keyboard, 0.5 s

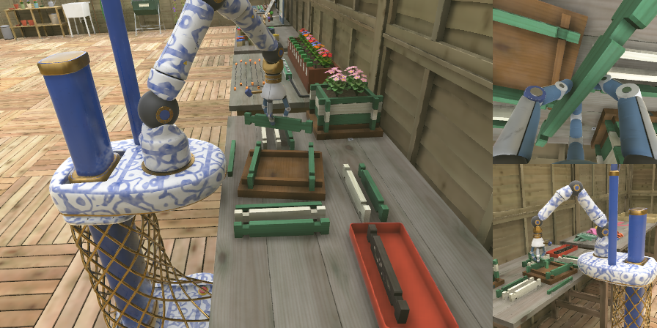R 78 502 1204, 0 100 1, 40 -1 92, 28, tips 0 -12 147, 22 16 147, -22 16 147. Base. Camera 661, -3 49 87, 100 5 0

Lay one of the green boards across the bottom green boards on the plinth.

> d18 f30 s39 q13 x14
